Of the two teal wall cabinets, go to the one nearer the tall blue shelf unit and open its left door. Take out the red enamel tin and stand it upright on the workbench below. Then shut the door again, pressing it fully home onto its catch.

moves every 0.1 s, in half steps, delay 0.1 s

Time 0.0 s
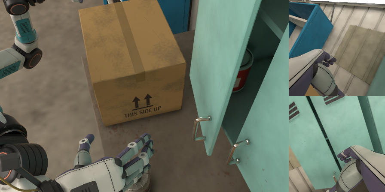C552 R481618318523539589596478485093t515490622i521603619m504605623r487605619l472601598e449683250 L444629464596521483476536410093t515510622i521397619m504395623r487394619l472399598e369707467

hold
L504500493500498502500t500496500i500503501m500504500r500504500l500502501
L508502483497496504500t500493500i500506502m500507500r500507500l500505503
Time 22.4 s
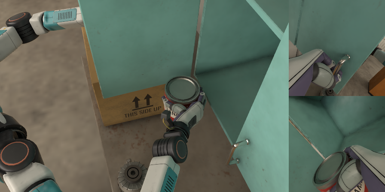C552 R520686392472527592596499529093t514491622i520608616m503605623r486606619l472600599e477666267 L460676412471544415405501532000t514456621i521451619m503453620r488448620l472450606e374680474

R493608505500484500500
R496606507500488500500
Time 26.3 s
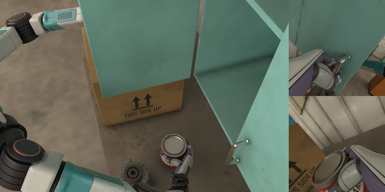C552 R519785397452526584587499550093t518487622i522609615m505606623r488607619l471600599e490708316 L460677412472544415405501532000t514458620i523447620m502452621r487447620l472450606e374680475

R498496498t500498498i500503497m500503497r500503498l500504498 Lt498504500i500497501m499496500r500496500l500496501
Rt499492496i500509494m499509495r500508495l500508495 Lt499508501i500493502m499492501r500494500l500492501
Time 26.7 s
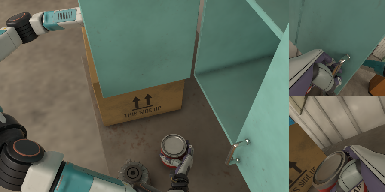C552 R519785396452526583586500550093t517483619i522614611m505611619r488612616l471606595e490707315 L460676412472544415405501532004t512463621i523442621m501446621r487442620l472444607e374680474

R507494485t498495497i500505497r500506496 L509496514502500502500t502512501i499488501m501487502r500491500l501491500
R514486472t499499499i500501500l500502498 L511494525t502510501i498490501m501489502l501492500
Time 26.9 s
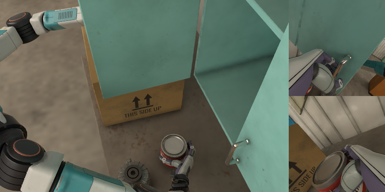C552 R519784395452526583587500550093t517476616i521622607m504618615r488617613l471613590e490707315 L461676414472544415405501532020t513471621i523435623m501437622r487436620l472435608e374680474

R520478461i500498501 L512492533502498500500t501501500i499499500m501497500r501497499l501497500
R526472454i500498502 L516488534502494498500t501501500i499499500m501497500r501496499l500495500
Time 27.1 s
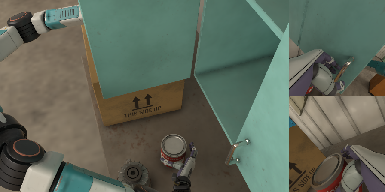C552 R521782392452526583586500550093t515476615i521622607m504619615r488619611l471614589e491705313 L463676417472545415405500532032t514477622i522429623m502431623r487432620l473431608e375679474

R528466451i500497502 L518486530506488499500t500503500i500497500m501495500r500493500l500493499
R528460451i500497503 L520486520510482500500t501507500i500492500m501491500r500490500l500491499
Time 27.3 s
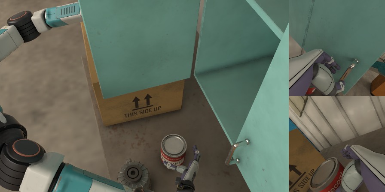C552 R524779387452527583587500550093t515476615i521620608m504619615r488620611l471614589e491703310 L465674420474546415404500529031t514476622i521430623m503430623r488431619l473429608e376678474

R526458452 L522486511513476498500t501509500i500491500m501491500r500490500l500491499
R523460458 L524486503513470498500l500493499e482466511
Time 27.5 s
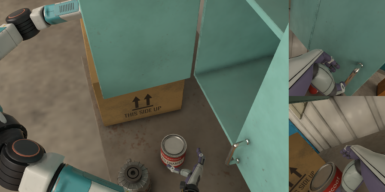C552 R527775381452527583587500550093t515476615i521618610m504619615r488620611l471614589e492699306 L468673422481550415402499521040t515480622i521425623m503424623r487424620l473423607e375676474

R517464465 L525486499513466498500e482458511
R513474478 L527484499510466500500
